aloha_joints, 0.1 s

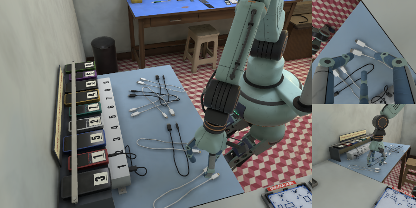R joints -42 26 102 -10 39 33, 366 356 51, 8 9 -99, 96 27 10, 56, tips 0 -36 147, 31 18 147, -31 18 147. Torso joints 203. Base. Camera 615 729 672, -18 -73 -66, -97 25 0
[-0.742, 0.448, 1.774, -0.174, 0.676, 0.581, 0.40, 0.000, -0.036, 0.147, 0.031, 0.018, 0.147, -0.031, 0.018, 0.147, 0.203, 0.000, 0.000, 0.000]

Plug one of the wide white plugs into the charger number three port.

[-0.763, 0.494, 1.738, -0.215, 0.730, 0.526, 0.39, 0.000, -0.036, 0.147, 0.031, 0.018, 0.147, -0.031, 0.018, 0.147, 0.203, 0.000, 0.000, 0.000]
